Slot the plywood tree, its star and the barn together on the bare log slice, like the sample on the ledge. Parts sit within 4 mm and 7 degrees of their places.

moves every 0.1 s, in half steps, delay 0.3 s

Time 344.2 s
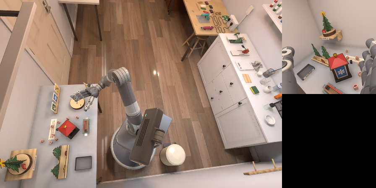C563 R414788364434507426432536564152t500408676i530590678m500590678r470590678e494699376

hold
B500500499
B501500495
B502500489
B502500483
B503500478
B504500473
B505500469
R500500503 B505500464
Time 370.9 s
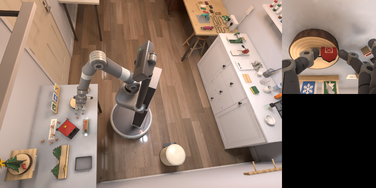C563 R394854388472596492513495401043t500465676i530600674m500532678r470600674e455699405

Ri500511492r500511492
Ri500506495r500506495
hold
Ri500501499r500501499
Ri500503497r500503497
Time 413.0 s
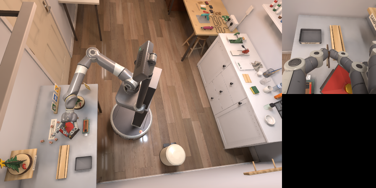C563 R398808314496560420400492498000t500488675i530601674m500508678r470595676e435749464

R489480604e556532572
R484480604e556530565
R481480604e555526557
R476480605e552518547
R474480603e547514538
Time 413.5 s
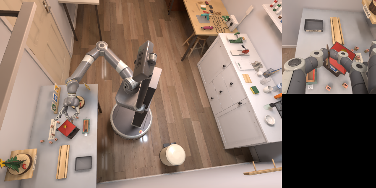C563 R396803344497560420400492498000t500488675i530601674m500508678r470595676e451756485

R473480602500498500500e541512531
R471480604e539508527
R471480604e533510523
R471482601
R474494593
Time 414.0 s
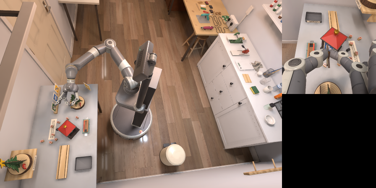C563 R390797372497560420400492497000t500488675i530601674m500508678r470595676e465760496

R477508580
R485524549
R494532518
R498522503
R498508499e494510498
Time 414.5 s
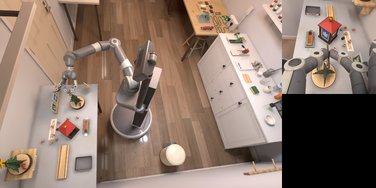C563 R383796396497559420400492497000t500488675i530601674m500508678r470595676e471762500

hold
R500500500
R500500500
R500508500
R501518498
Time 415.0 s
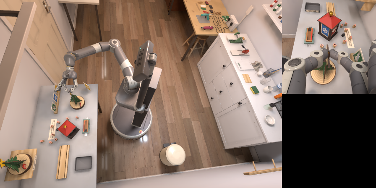C563 R383800397498560420400492497000t500488675i530601674m500508678r470595676e471764500

R501522498
R500522500
R500522500
R500522500
R500522500
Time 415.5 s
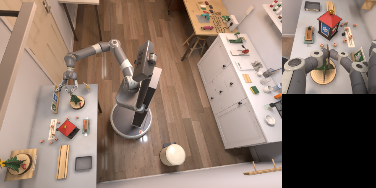C563 R383803397498560420400492497000t500488675i530601674m500508678r470595676e471765501

R502522501502500501500
R500522500
R500518500
R500510500
hold
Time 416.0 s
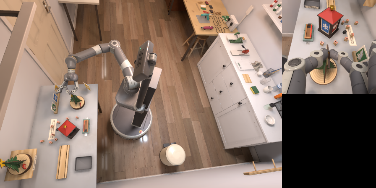C563 R383809397497560420400492497000t500488675i530601674m500508678r470595676e471768501

hold
Rt500509496i500503498m500485493
Rt500499500i500501500m500499500
Rt500498500m500501500
Rt500497500m500502500
Rt500497500m500503500
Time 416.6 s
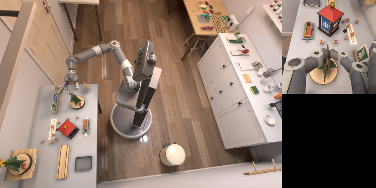C563 R383812397497560420400492497000t500487675i530600675m500509678r470595676e471769501

Rt500494500i500507496m500508499r500508496
Rt500494500i500513491r500516491
Rt500497500i500511492m500505500r500517491
R500500500i500515489r500516490
Ri500512491r500514490
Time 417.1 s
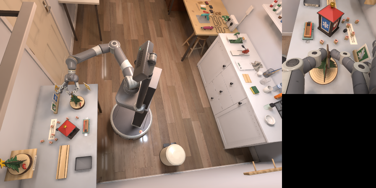C563 R383812397497560420400492497011t500481675i530607671m500516678r470601673e471769501

Ri500510492r500511491
Rr500508493
Ri500503497
hold
Rr500501499
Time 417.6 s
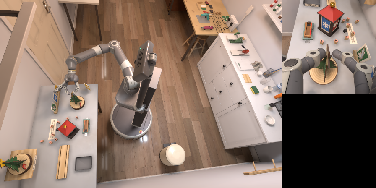C563 R383812397497560420400492497014t500480675i530623658m500518678r470622659e471769501

Ri500503497
hold
hold
Rt500499500
hold
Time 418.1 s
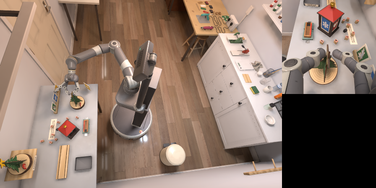C563 R383812397497560420400492497014t500480675i530622660m500518678r470624657e471769501

hold
hold
hold
hold
hold
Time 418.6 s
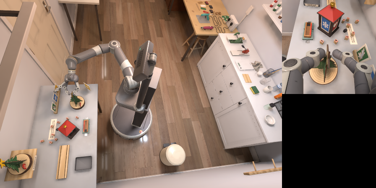C563 R383812397497560420400492497015t500479676i530622659m500518678r470624657e471769501

R500480500t500491500m500509500e498498499
R500458503t500485500m500515500
R501438516
R501428531
R503442555t500496500e524474508
R503464572e529488512
R502478564e521492509
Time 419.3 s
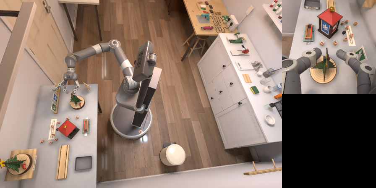C563 R383802400497560420400491497040t500467676i530622659m500531678r470624657e473763501

R502486544e514494505
R500496520
R498500506
hold
R501500498
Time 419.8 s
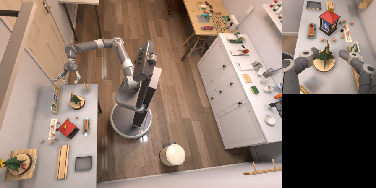C563 R384793415497560420400491497045t500465676i530622659m500533678r470624657e478760503

hold
hold
hold
hold
hold
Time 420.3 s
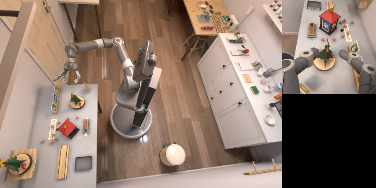C563 R384793415497560420400492497045t500465676i530622659m500533678r470624657e478760503

hold
hold
hold
hold
hold
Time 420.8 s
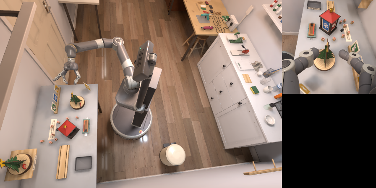C563 R384793415497560420400492497045t500465676i530622659m500533678r470624657e478760503

done
